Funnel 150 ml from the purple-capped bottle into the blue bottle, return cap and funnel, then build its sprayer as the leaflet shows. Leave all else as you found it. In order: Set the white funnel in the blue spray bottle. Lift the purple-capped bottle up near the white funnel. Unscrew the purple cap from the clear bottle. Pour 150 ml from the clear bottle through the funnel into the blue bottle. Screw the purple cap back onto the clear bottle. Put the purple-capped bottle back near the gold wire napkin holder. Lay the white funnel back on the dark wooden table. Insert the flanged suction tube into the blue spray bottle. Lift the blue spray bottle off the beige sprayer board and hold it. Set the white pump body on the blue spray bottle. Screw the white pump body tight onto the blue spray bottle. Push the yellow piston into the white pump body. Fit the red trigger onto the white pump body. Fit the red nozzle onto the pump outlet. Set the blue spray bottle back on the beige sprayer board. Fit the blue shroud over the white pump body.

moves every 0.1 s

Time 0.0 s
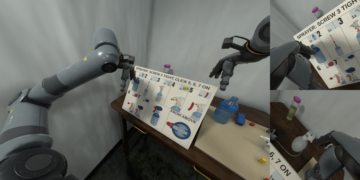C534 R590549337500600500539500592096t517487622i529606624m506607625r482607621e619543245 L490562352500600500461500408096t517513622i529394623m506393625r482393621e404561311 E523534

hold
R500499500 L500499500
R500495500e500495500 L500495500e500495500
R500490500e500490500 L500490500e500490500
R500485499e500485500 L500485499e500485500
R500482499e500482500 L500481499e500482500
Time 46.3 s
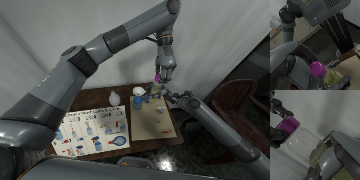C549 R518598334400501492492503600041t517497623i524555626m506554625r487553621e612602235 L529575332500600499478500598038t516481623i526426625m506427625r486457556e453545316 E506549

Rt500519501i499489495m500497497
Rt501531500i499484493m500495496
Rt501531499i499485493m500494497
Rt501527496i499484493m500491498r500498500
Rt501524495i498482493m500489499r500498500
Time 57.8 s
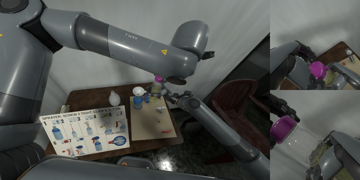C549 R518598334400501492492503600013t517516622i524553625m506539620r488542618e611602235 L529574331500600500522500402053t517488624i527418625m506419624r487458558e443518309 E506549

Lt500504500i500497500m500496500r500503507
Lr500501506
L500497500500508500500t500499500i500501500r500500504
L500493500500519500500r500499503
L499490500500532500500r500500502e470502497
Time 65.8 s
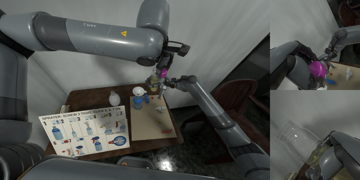C549 R519598351408525469465486593012t517516622i524550625m506538620r488542618e603604257 L529566331500600500439500421038t517480623i526425625m506426624r486457556e422522306 E506549

R490491526511488489500
R488492526510488490500
R487497525510489490500
R486502524511489489500
R486509521511488489500
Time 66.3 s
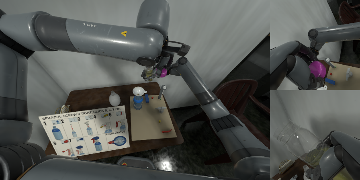C549 R513597364423548457442477578012t517516622i524550625m506538620r488542618e592595280 L529566331500600500439500421038t517480623i526425625m506426624r486457556e422522306 E506549

R486515519511488489500
R487526517511488489500
R488535515511489490500
R490543512510489490500
R492548508510490491500
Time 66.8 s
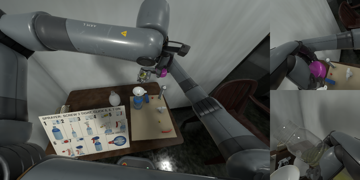C549 R507616372444568453422476559012t517516622i524550624m506538620r488542618e575587295 L529566331500600500439500421038t517480623i526425625m506426624r486457556e422522306 E506549

R495543504508492493500
R497533502506495494500
R499517501
R500506500
R501500501501500499500
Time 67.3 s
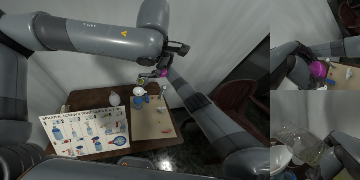C549 R506629373451574454417478552012t517516622i524550624m506538620r488542618e565584299 L529566331500600500439500421038t517480623i526425625m506426624r486457556e422522306 E506549

hold
hold
R501498502503500499500
R503497504507500498500
R503495504510499497500e513503497
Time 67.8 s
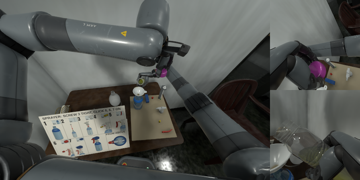C549 R507628374453578459417476550012t517516622i524550624m506538620r488542618e566584299 L529566331500600500439500421038t517480623i526425625m506426624r486457556e422522306 E506549

R502494504512500496500e517505494
R501494503514500496500e518508492
R500494502514500496500e517509491
R500493502514500496500e516508492
R501493502514500497500e516506492
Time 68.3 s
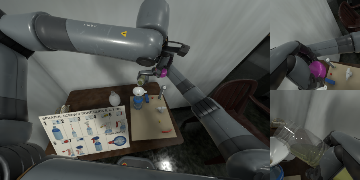C549 R507626377459589480415470543012t517516622i524550624m506538620r488542618e574587295 L529566331500600500439500421038t517480623i526425625m506426624r486457556e422522306 E506549

R501494502512500497500t502530494i498480491r500501501e512505493
R501494502510500497500
R501494501508500498500
R500496501506500498500
R500497500504500498500
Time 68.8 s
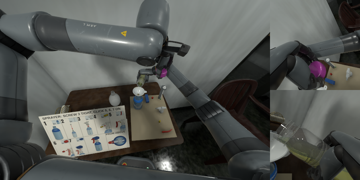C549 R508624378463593494413468538011t516519621i524555626m506538620r488544620e579589292 L529566331500600500439500421038t517480623i526425625m506426624r486457556e422522306 E506549

R500497500504500499500
R500497500504500499500
R501497500504500499500
hold
R500498500501500499500
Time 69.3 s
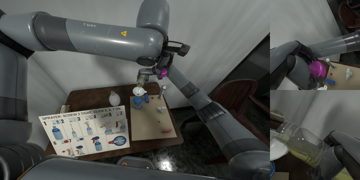C549 R508623379464593499413467536011t516519621i524555626m506538620r488544620e581590291 L529566331500600500439500421038t517480623i526425625m506426624r486457556e422522306 E506549

R500498500501500499500
hold
R500499499501500500500
hold
R500498500501500499500
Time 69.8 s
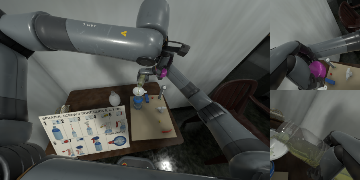C549 R508623379464593500413467536011t516519621i524554626m506538620r488544620e581590291 L529566331500600500439500421038t517480623i526425625m506426624r486457556e422522306 E506549

R500498500501500499500
hold
R500499499501500500500
hold
R500499500501500499500
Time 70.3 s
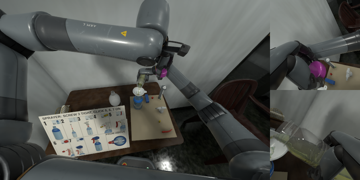C549 R508622379465594502413466535011t516519621i524554626m506538620r488544620e581590291 L529566331500600500439500421038t517480623i526425625m506426624r486457556e422522306 E506549

R500499500501500499500
R500498500
R500498500501500500500
R500498500502500500500
hold
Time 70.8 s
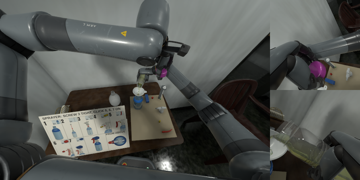C549 R508622379465594504412466534011t516519621i524554626m506538620r488544620e582590290 L529566331500600500439500421038t517480623i526425625m506426624r486457556e422522306 E506549

hold
R500499499501500499500
hold
hold
R501499500
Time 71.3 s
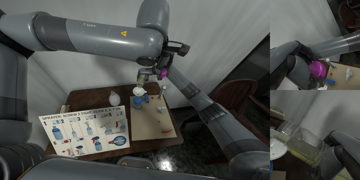C549 R508622379466594504412466534011t516519621i524554626m506538620r488544620e582590290 L529566331500600500439500421038t517480623i526425625m506426624r486457556e422522306 E506549

hold
hold
hold
hold
hold
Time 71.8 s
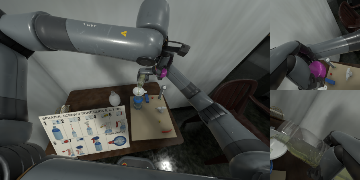C549 R508622379466594504412466534011t516519621i524554626m506538620r488544620e582590290 L529566331500600500439500421038t517480623i526425625m506426624r486457556e422522306 E506549

hold
hold
hold
hold
hold
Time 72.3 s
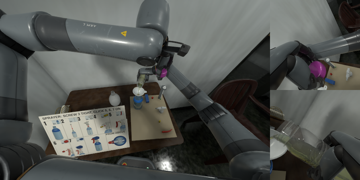C549 R508622379466594504412466534011t516519621i524554626m506538620r488544620e582590290 L529566331500600500439500421038t517480623i526425625m506426624r486457556e422522306 E506549

hold
hold
hold
hold
hold
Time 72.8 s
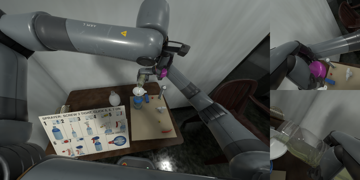C549 R508622379466594504412466534011t516519621i524554626m506538620r488544620e582590290 L529566331500600500439500421038t517480623i526425625m506426624r486457556e422522306 E506549

hold
hold
hold
hold
hold
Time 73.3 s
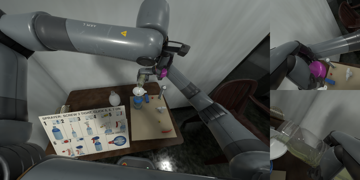C549 R508622379466594504412466534011t516519621i524554626m506538620r488544620e582590290 L529566331500600500439500421038t517480623i526425625m506426624r486457556e422522306 E506549

hold
hold
Lt502470491
hold
hold
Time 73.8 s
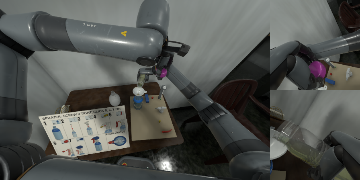C549 R508622379466594504412466534011t516519621i524554626m506538620r488544620e582590290 L529566331500600500439500421038t516480623i526426625m506426624r486457556e422522306 E506549

hold
hold
hold
hold
hold
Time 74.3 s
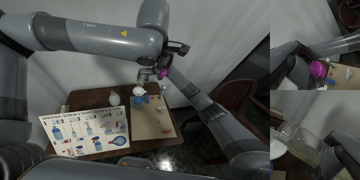C549 R508622379466594504412466534011t516519621i524554626m506538620r488544620e582590290 L529566331500600500439500421038t516480623i526426625m506426624r486457556e422522306 E506549

hold
hold
hold
hold
hold
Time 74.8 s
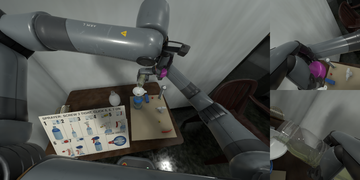C549 R508622379466594504412466534011t516519621i524554626m506538620r488544620e582590290 L529566331500600500439500421038t516480623i526426625m506426624r486457556e422522306 E506549

Lt504470491m500516495
hold
hold
hold
hold
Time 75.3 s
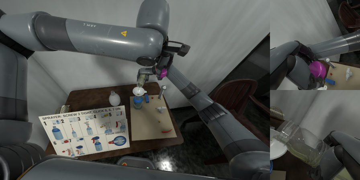C549 R508622379466594504412466534011t516519621i524554626m506538620r488544620e582590290 L529566331500600500439500421038t517480623i526426625m506426624r486457556e422522306 E506549

hold
hold
hold
hold
hold
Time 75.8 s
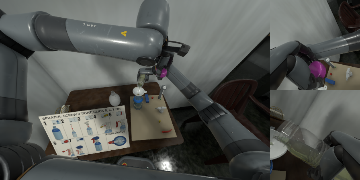C549 R508622379466594504412466534011t516519621i524554626m506538620r488544620e582590290 L529566331500600500439500421038t517480623i526426625m506426624r486457556e422522306 E506549

hold
hold
hold
hold
hold
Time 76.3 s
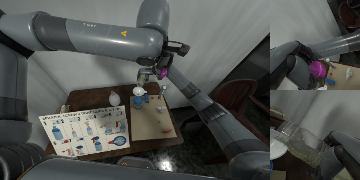C549 R508622379466594504412466534011t516519621i524554626m506538620r488544620e582590290 L529566331500600500439500421038t517480623i526426625m506426624r486457556e422522306 E506549

hold
hold
hold
hold
hold
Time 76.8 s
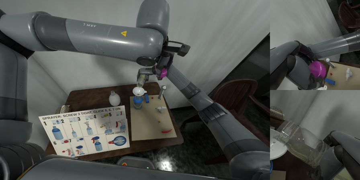C549 R508622379466594504412466534011t516519621i524554626m506538620r488544620e582590290 L529566331500600500439500421038t517480623i526426625m506426624r486457556e422522306 E506549

hold
hold
hold
hold
hold
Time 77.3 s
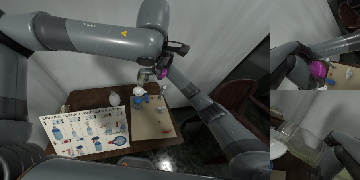C549 R508622379466594504412466534011t516519621i524554626m506538620r488544620e582590290 L529566331500600500439500421038t517480623i526426625m506426624r486457556e422522306 E506549

hold
hold
hold
hold
hold
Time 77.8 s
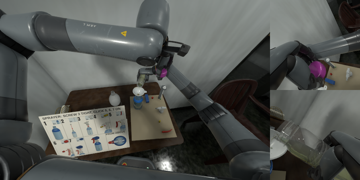C549 R508622379466594504412466534011t516519621i524554626m506538620r488544620e582590290 L529566331500600500439500421038t517480623i526426625m506426624r486457556e422522306 E506549

hold
hold
hold
hold
hold
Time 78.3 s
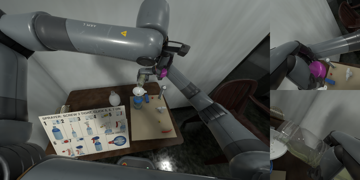C549 R508622379466594504412466534011t516519621i524554626m506538620r488544620e582590290 L529566331500600500439500421038t517480623i526426625m506426624r486457556e422522306 E506549

hold
hold
hold
hold
Lt505470491
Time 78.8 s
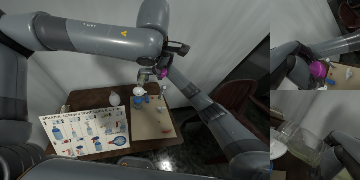C549 R508622379466594504412466534011t516519621i524554626m506538620r488544620e582590290 L529566331500600500439500421038t517480623i526426625m506426624r486457556e422522306 E506549

hold
hold
hold
hold
hold
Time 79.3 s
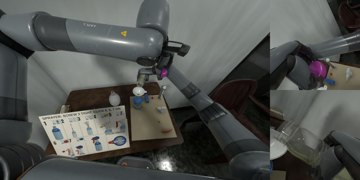C549 R508622379466594504412466534011t516519621i524554626m506538620r488544620e582590290 L529566331500600500439500421038t519480623i526426625m506426624r486457556e422522306 E506549

Lt502470491
hold
hold
R500499500501500500500
R500498500
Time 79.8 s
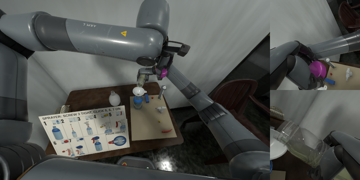C549 R508622379466594505412466534011t516519621i524554626m506538620r488544620e582590290 L529566331500600500439500421038t518480623i526426625m506426624r486457556e422522306 E506549

R500498499501500499500
R500498499502500499500
R500498500
R500498500502500500500 Lt501470491i499517496
R500497500
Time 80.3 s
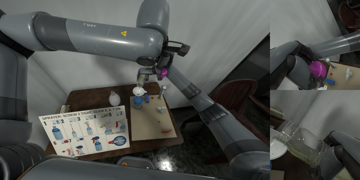C549 R508621379466594508412466533010t516519621i524554626m506538620r488544620e583591290 L529566331500600500439500421038t518480623i526426625m506426624r486457556e422522306 E506549

R500498500502500499500
R500498500
R500498499502500499500
hold
hold
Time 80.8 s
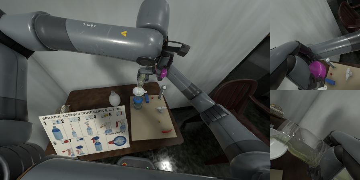C549 R508620379468594510412466532010t516519621i524554626m506538620r488544620e583591289 L529566331500600500439500421038t517480623i526426625m506426624r486457556e422522306 E506549

R500499500
hold
hold
hold
hold
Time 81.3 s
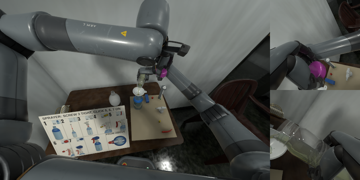C549 R508620379468594510412466532010t516519621i524554626m506538620r488544620e583591289 L529566331500600500439500421038t517480623i526426625m506426624r486457556e422522306 E506549

hold
R500504500494500502500
R500509499487500504500
R499510498484500504500
R499509498485500504500
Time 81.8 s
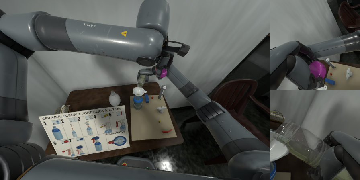C549 R508624378463593493413468538010t516519621i524554626m506538620r488544620e580590292 L529566331500600500439500421038t517480623i526426625m506426624r486457556e422522306 E506549

hold
R500501499497500501500
hold
hold
hold
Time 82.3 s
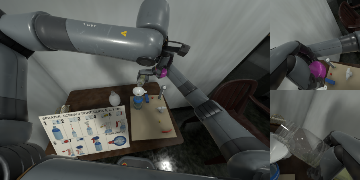C549 R508625378461591488414468540010t516519621i524554626m506538620r488544620e577589293 L529566331500600500439500421038t517480623i526426625m506426624r486457556e422522306 E506549

hold
hold
hold
hold
hold
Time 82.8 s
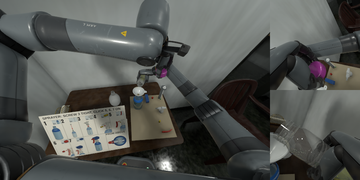C549 R508625378461591488414468540010t516519621i524554626m506538620r488544620e577589293 L529566331500600500439500421038t517480623i526426625m506426624r486457556e422522306 E506549

hold
hold
hold
hold
hold
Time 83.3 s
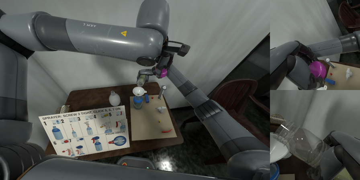C549 R508625378461591488414468540010t516519621i524554626m506538620r488544620e577589293 L529566331500600500439500421038t517480623i526426625m506426624r486457556e422522306 E506549

hold
hold
hold
hold
hold
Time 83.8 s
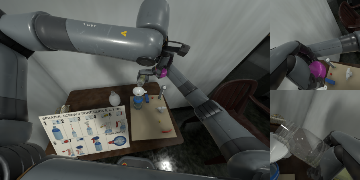C549 R508625378461591488414468540010t516519621i524554626m506538620r488544620e577589293 L529566331500600500439500421038t517480623i526426625m506426624r486457556e422522306 E506549

hold
hold
hold
hold
hold
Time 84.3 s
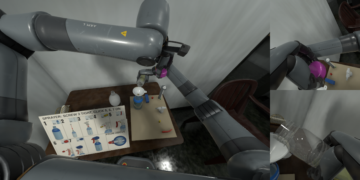C549 R508625378461591488414468540010t516519621i524554626m506538620r488544620e577589293 L529566331500600500439500421038t517480623i526426625m506426624r486457556e422522306 E506549

hold
hold
hold
hold
R500501499497500500500
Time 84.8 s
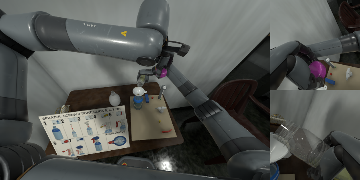C549 R508625378461591488414469540010t516519621i524554626m506538620r488544620e577589293 L529566331500600500439500421038t517480623i526426625m506426624r486457556e422522306 E506549

R500503498493500502500
R500505498488500503500
R499506497485500504500
R498506496483500505500
R498506496483500505500
